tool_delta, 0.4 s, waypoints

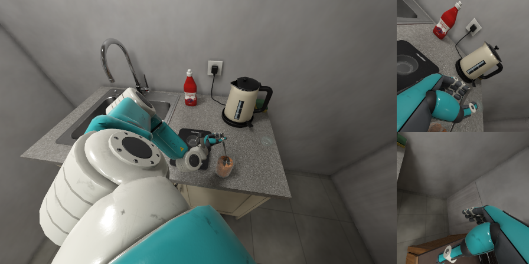R 398 125 -48, 0 100 1, 84 0 54, 63, tips 10 -8 81, 14 69 82, 3 70 83, -8 70 80, -19 69 68. L 88 377 299, 96 -3 26, 22 -44 -87, 19, tips 10 -16 82, 14 -45 83, 3 -45 83, -8 -45 80, -19 -47 72. Head 54 49. Camera 542, 0 76 65, 100 0 0

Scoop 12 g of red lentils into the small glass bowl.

R500500500 L500496497501508498500t500500500i500499500m500501500r500500500l500500500 E499500
